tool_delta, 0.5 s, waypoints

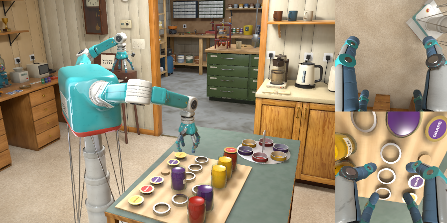R 78 643 1347, 1 100 0, -49 1 87, 68, tips 0 -41 123, 41 0 123, 0 41 123, -41 0 123. L -323 441 2196, 0 100 0, 44 0 -90, 126, tips 0 73 123, 73 0 123, 0 -73 123, -73 0 123. Base. Camera 1645, -1 33 95, 100 3 0

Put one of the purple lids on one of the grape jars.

R655527526500501500499t500500500i500500500m500500500r500500500 L500500500500500500500 B500500500
